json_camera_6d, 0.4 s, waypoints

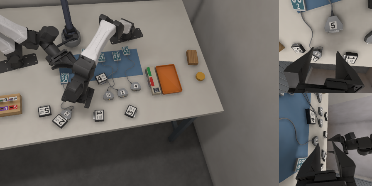R -304 -133 1238, 64 76 7, 39 -25 -89, 40. L -285 10 1202, -34 56 76, 93 30 19, 71. Camera 1984, 15 -43 -89
{"right": {"position": [-0.304, -0.133, 1.238], "rotation": [0.660, -0.598, 0.454, 0.388, -0.246, -0.888], "gripper": 0.040}, "left": {"position": [-0.285, 0.010, 1.202], "rotation": [0.124, -0.770, 0.626, 0.934, 0.304, 0.189], "gripper": 0.071}}

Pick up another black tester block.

{"right": {"position": [-0.303, -0.133, 1.239], "rotation": [0.660, -0.598, 0.454, 0.388, -0.246, -0.888], "gripper": 0.040}, "left": {"position": [-0.236, -0.055, 1.235], "rotation": [-0.260, -0.924, 0.282, 0.929, -0.159, 0.333], "gripper": 0.071}}
